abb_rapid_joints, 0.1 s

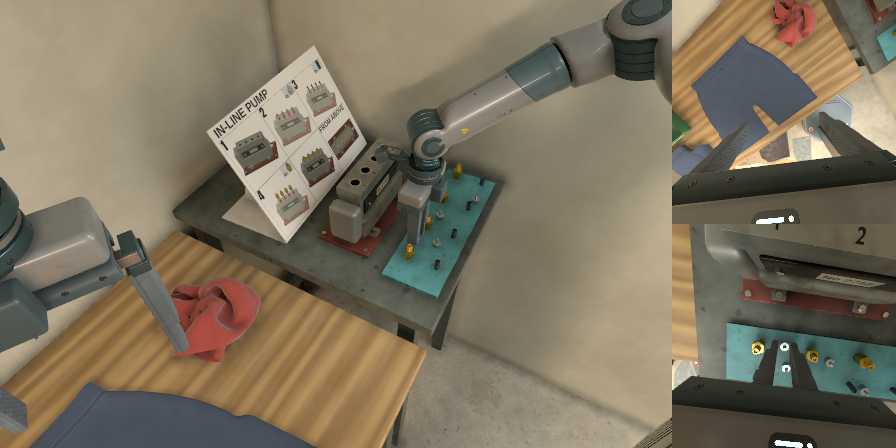R joints 99 21 -124 90 -80 59 -146, 639 -117 38, 0 0 -100, 49 -87 0, 22. L joints -2 122 17 118 125 -87 33, 411 437 394, 0 0 -100, 0 -100 0, 128. Torso joints 742. Base. Camera 150 325 752, 62 -31 -72, -50 -87 -5
T_ROB_R: MoveAbsJ [99.1,21.1,-123.9,90.2,-80.3,59.4,-145.6], vmax, fine, tool0;
T_ROB_R: g_MoveTo 21.7;
T_ROB_L: MoveAbsJ [-1.7,122.3,17.5,118.2,125.3,-86.8,32.9], vmax, fine, tool0;
T_ROB_L: g_MoveTo 128.0;
Set_torso [742.2];
Set_base [0.0,0.0,0.0];

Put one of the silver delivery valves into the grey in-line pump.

T_ROB_R: MoveAbsJ [99.2,20.8,-124.0,90.1,-80.5,59.7,-145.3], vmax, fine, tool0;
T_ROB_R: g_MoveTo 0.0;
Set_base [0.0,-0.1,0.0];
